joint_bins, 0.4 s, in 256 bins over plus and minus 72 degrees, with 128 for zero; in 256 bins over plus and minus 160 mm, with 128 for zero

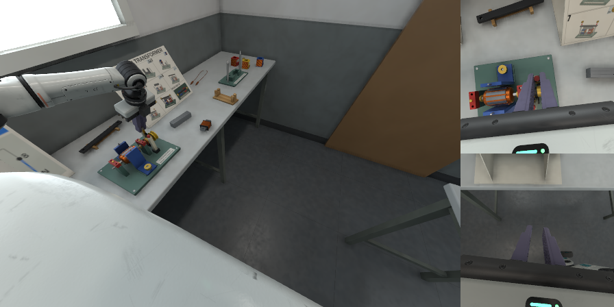R joints 115 62 -110 128 -88 113 164, 329 -372 223, -8 -48 -87, -98 20 -2, 24. L joints 88 76 -97 91 -115 86 105, 438 593 120, 2 42 -91, 100 -4 0, 13. Torso joints 386. Base. Head 25 50. Camera 140 32 550, 58 27 -77, 42 -91 0

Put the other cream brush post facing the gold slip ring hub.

128 128 128 128 128 128 128 48 126 128 127 128 127 126 129 0 128 128 128 128 128 128
